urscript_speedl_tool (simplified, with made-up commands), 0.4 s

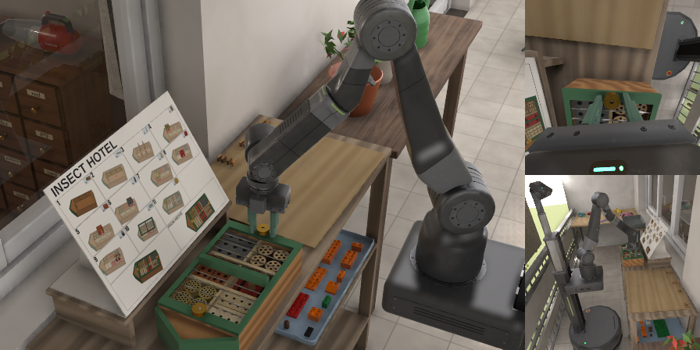R -1 1053 1277, 0 100 0, 95 0 -32, 37. Base. Camera 1995, 0 58 82, 100 0 0

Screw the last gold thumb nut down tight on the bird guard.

speedl(in_tool([-0.001, 0.000, -0.002, 0.00, 0.00, -2.09]), a=5)
rq_move(169)
set_base([0.000, 0.000, 0.000])
